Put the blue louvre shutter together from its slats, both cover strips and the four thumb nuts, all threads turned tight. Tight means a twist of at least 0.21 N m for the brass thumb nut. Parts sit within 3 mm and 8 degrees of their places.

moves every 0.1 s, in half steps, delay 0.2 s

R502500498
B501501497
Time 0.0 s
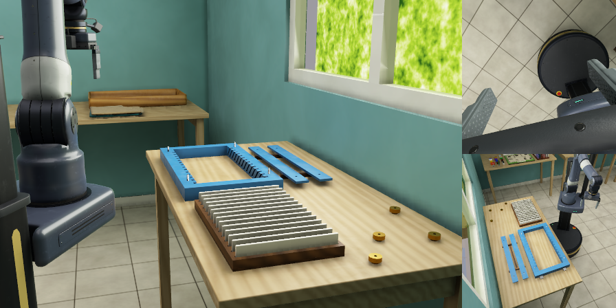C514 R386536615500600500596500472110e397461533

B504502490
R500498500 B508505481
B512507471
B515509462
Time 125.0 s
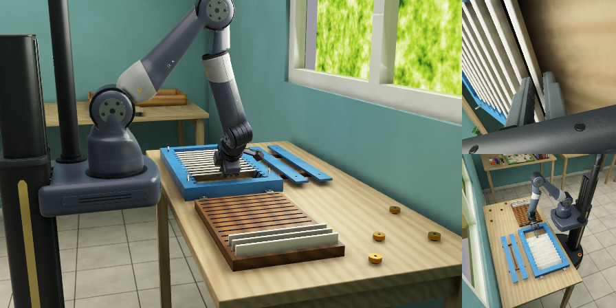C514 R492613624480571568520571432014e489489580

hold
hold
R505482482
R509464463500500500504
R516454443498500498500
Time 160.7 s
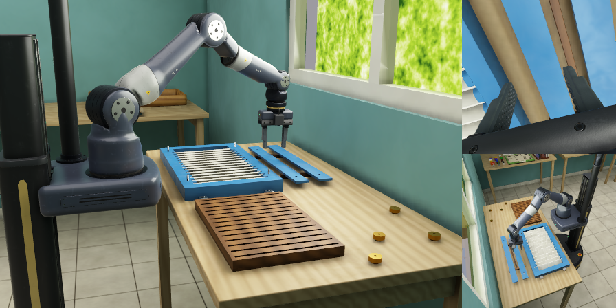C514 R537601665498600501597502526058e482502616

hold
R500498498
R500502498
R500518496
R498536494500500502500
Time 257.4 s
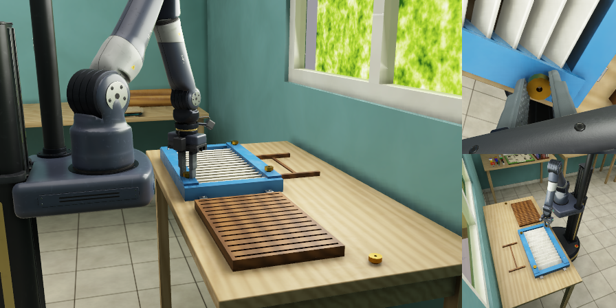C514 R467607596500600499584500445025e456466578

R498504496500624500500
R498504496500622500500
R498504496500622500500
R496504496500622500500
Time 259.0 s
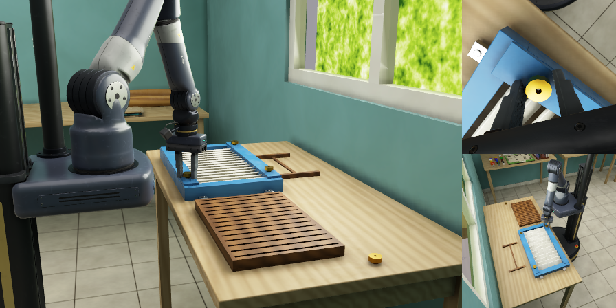C514 R467607595499600499405500531034e456467578

R502500500502380500500
R502500500500378502500
R500498498500380500500
R500498498500380500500
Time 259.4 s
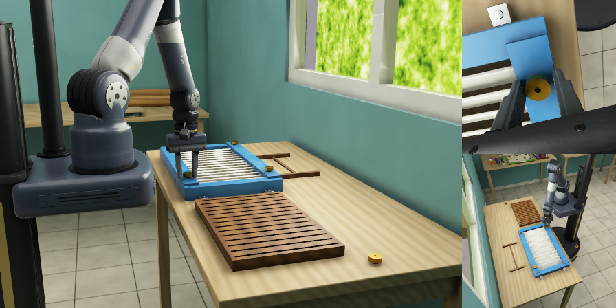C514 R467607595500600499411500455034e456467578

R500498498500380500500
R500500500500380502500
R498500500500380502500
R500500498500382500500
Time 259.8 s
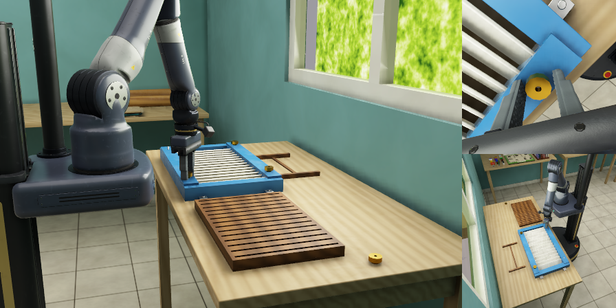C514 R467607595500600499468499405034e456466578

R500500498500378500500
R500498498500380500500
R498498498500380500500
R498498498500380500500
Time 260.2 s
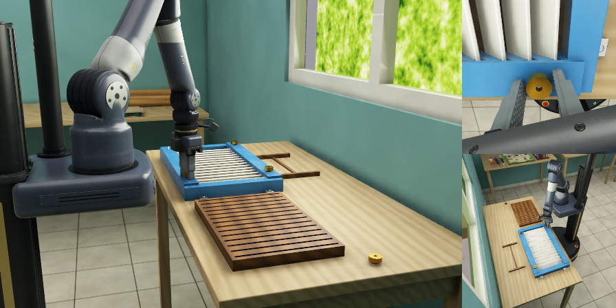C514 R467607595500600499563499423034e456467578

R500500498500380502500
R500500498500378502500
R500500498500380500500
R500498498500380500500
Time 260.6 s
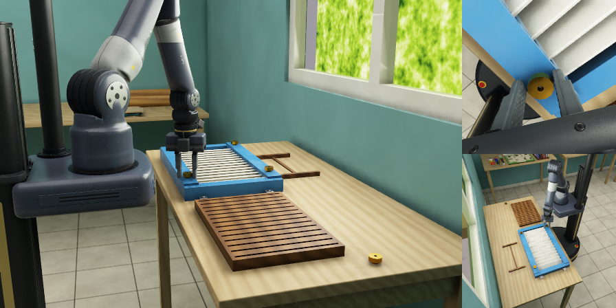C514 R467607595500600499600500501034e456467578

R500498498500378500500
R500500498500380500500
R500500498500380500500
R500500498500378500500
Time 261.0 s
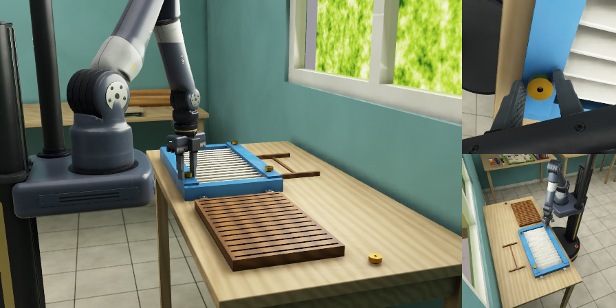C514 R467607595500600499570501571034e456467578

R500498498500388502483
R500498498500430502500
R500498498502474500500
hold
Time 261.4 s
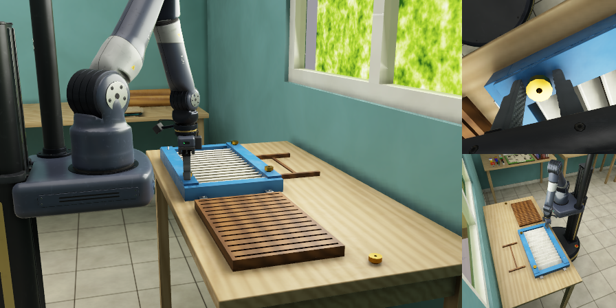C514 R467607595500600499479501598031e456467579

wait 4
R502500500
hold
hold
R500500500500550500500
R500500500500600500500
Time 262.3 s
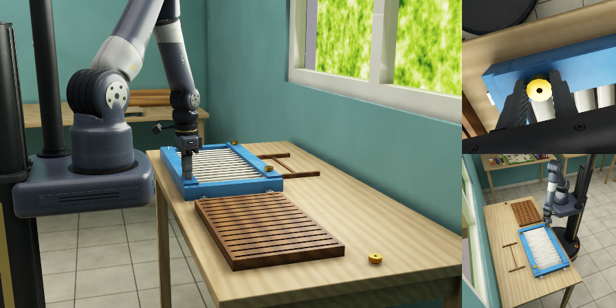C514 R467607595500600499468501595027e456467578

R500498500500620500500
R500498500500622500500
R500498500500620498500
R500498500500620498500
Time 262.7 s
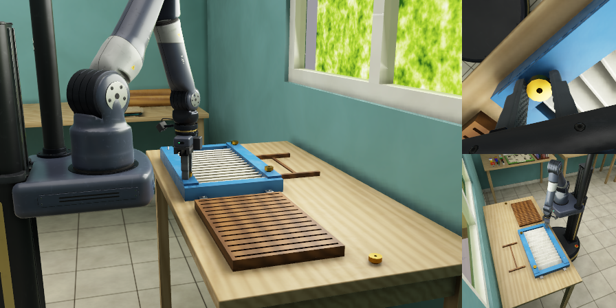C514 R467607596499600499526501597027e456467578

R500498500500620500500
R500498500500620500500
R500498500500620500500
R500498500500620500500
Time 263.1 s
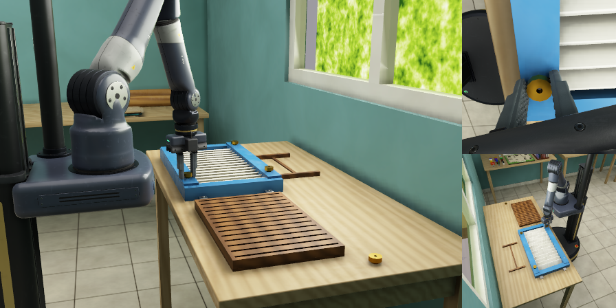C514 R467607596500600499592501540027e456467579

R500498498500622498500
R500498498500622498500
R500498498502622498500
R500498498502622500500
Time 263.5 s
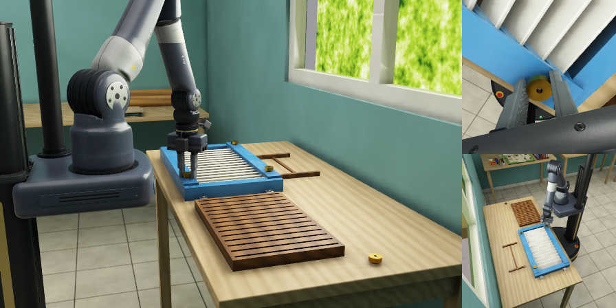C514 R467607596499600499589500454027e456467579

R500498498500618500500
R498498498500620500500
R498498498500620500500
R498498498500622500500
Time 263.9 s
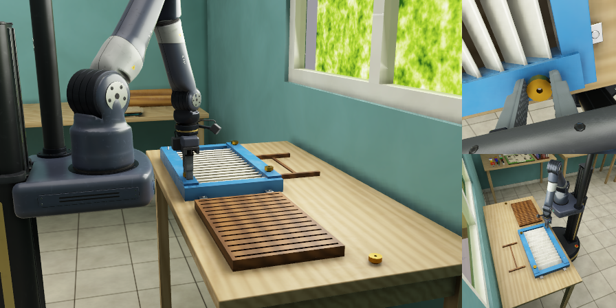C514 R467607595500600499520499402027e457467578

R498498498500622500500
R498498498500620498500
R498498500500622498500
R498498500500622500500
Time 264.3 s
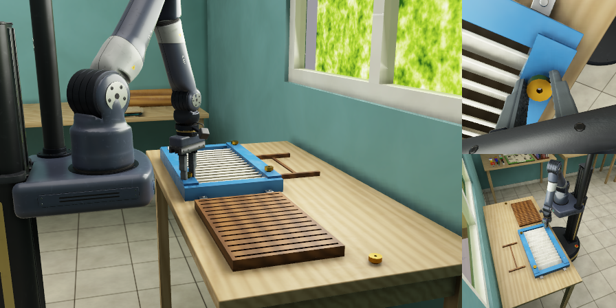C514 R467607595499600499436499423027e457467578

R498498500502620500500
R498498500502612500510
R498498500500570500507
R500498500500526500500
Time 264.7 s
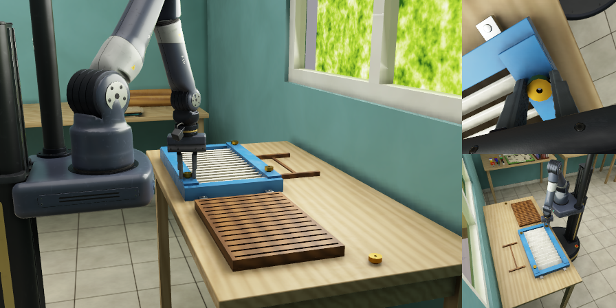C514 R467607595499600499400500503027e457467578

R500498498
R500498498500492500500
R500500498500450500500
R502500498502406500500
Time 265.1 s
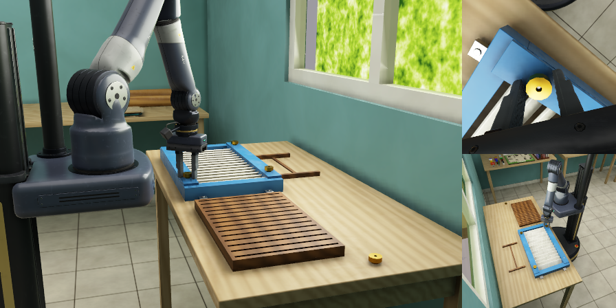C514 R467607595499600499406500533034e456467578

R502498498502384500500
R500498498500382500500
R500500500500380500500
R500500500500378500500
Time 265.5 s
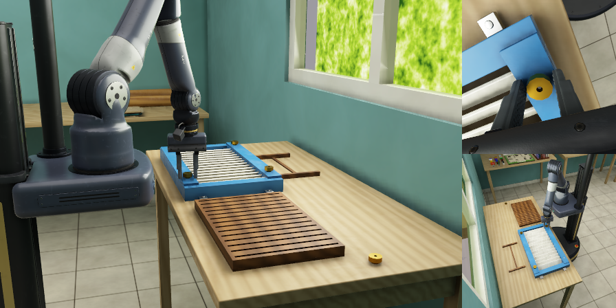C514 R467607595500600499401500487034e456467578

R500498500500378500500
R500498498500378500500
R500500498500380502500
R500500498500380502500
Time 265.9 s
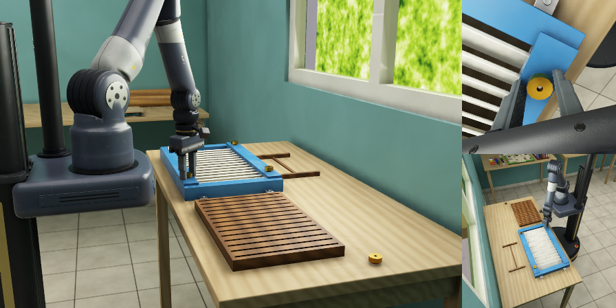C514 R467607596500600499458499409034e456467578

R500498500500380500500
R498498498500380500500
R498500498500380500500
R500500498500380500500
